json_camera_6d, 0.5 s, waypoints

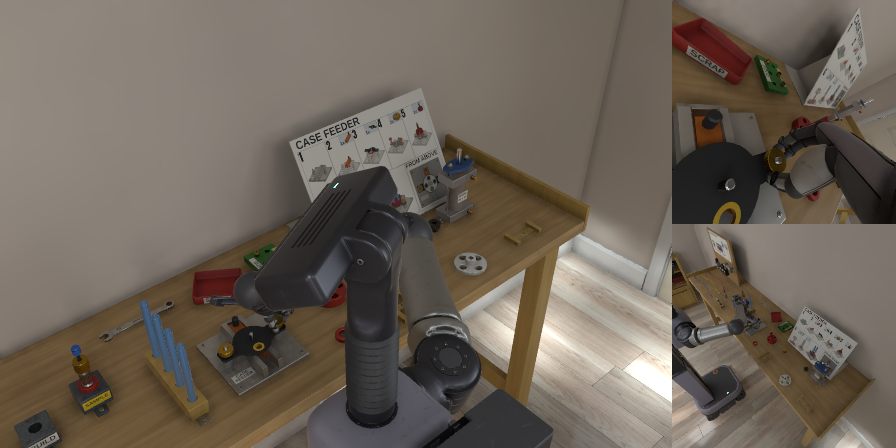R -122 202 1449, 3 80 60, 35 -57 74, 20, tips 8 23 104, 21 56 105, 5 54 105, -8 36 47. Base. Camera 1079, -3 -80 -60
{"arm": {"position": [-0.122, 0.202, 1.449], "rotation": [-0.935, -0.192, 0.300, 0.355, -0.575, 0.738], "gripper": 0.020, "thumb": [0.008, 0.023, 0.104], "index": [0.021, 0.056, 0.105], "middle": [0.005, 0.054, 0.105], "ring": [-0.008, 0.036, 0.047]}, "base": [0.000, 0.000, 0.000]}

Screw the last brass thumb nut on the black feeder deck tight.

{"arm": {"position": [-0.122, 0.203, 1.449], "rotation": [-0.932, -0.198, 0.304, 0.361, -0.571, 0.737], "gripper": 0.004, "thumb": [0.025, 0.051, 0.092], "index": [0.018, 0.038, 0.098], "middle": [0.004, 0.043, 0.100], "ring": [-0.008, 0.035, 0.047]}, "base": [0.000, 0.000, 0.000]}
